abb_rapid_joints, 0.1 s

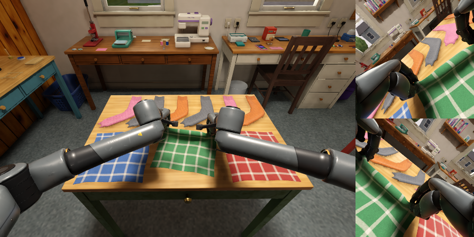R joints 41 62 -58 115 26 -67 76, 607 -191 178, 9 -1 -100, 99 -11 9, 0, tips 17 41 122, 24 56 124, 6 55 123, -14 43 57. L joints 54 35 -63 94 29 -62 58, 655 2 178, 9 -3 -99, -96 27 -10, 0, tips 17 -42 122, 24 -56 124, 6 -54 123, -14 -43 57. Torso joints 590. Base. Head -5 41. Camera 134 -8 688, 75 -7 -66, -9 -100 0
T_ROB_R: MoveAbsJ [41.2,62.3,-58.4,114.9,25.9,-67.3,75.9], vmax, fine, tool0;
T_ROB_R: g_MoveTo 0.0;
T_ROB_R: Set_thumb [17.0,41.1,121.5];
T_ROB_R: Set_index [24.3,55.9,123.6];
T_ROB_R: Set_middle [5.6,54.6,122.9];
T_ROB_R: Set_ring [-13.6,42.9,56.6];
T_ROB_L: MoveAbsJ [54.4,35.3,-63.5,94.1,28.7,-61.9,58.4], vmax, fine, tool0;
T_ROB_L: g_MoveTo 0.0;
T_ROB_L: Set_thumb [16.8,-42.1,121.6];
T_ROB_L: Set_index [24.3,-56.5,124.4];
T_ROB_L: Set_middle [5.6,-54.2,123.0];
T_ROB_L: Set_ring [-13.5,-42.8,56.8];
Set_torso [590.0];
Set_base [0.0,0.0,0.0];
Set_head [-5.1,41.3];

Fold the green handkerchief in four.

T_ROB_R: MoveAbsJ [39.9,63.5,-58.2,117.7,23.4,-68.0,77.3], vmax, fine, tool0;
T_ROB_R: Set_thumb [18.2,50.0,118.2];
T_ROB_R: Set_index [24.4,51.2,122.1];
T_ROB_R: Set_middle [5.6,51.2,121.4];
T_ROB_R: Set_ring [-13.5,42.9,56.8];
T_ROB_L: MoveAbsJ [53.0,37.2,-63.2,97.9,26.9,-61.9,58.9], vmax, fine, tool0;
T_ROB_L: Set_thumb [18.8,-52.2,117.6];
T_ROB_L: Set_index [23.9,-50.3,122.1];
T_ROB_L: Set_middle [5.6,-50.6,121.3];
T_ROB_L: Set_ring [-13.3,-42.0,57.4];
